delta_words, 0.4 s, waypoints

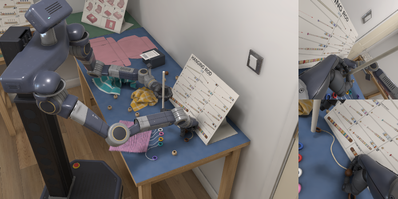R 165 1175 1169, 0 100 0, 59 0 81, 13, tips 17 27 106, 17 66 108, 6 43 74, -10 41 66, -21 39 59. L 52 1034 1275, -3 3 -100, -100 -8 3, 0, tips 16 -35 106, 19 -54 108, 6 -45 63, -10 -43 56, -22 -42 51. Base. Camera 1953, -1 63 78, 100 2 0

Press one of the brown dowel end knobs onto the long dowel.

R right 0 close 4t501503499i501495498m500500500r500500500l500500500 Lt501488495i504515488m500500501r500500500l500500500 B500500500
